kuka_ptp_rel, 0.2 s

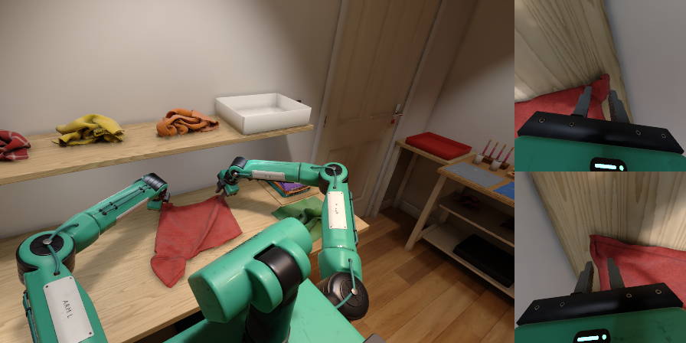R joints 114 43 -118 86 -81 52 -51, 759 -264 57, 47 19 -86, -88 1 -48, 25. L joints 105 12 -105 69 82 -57 118, 808 -10 67, 57 -17 -81, 64 -53 56, 31. Torso joints 392. Base. Camera -118 170 757, 70 -51 -51, -56 -83 7

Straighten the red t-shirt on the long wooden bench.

R: PTP_REL {A1 -0.23, A2 -2.04, A3 1.21, A4 -1.94, A5 3.64, A6 4.17, A7 -6.74}
L: PTP_REL {A1 0.93, A2 2.59, A3 0.35, A4 2.00, A5 3.34, A6 -0.44, A7 -9.61}
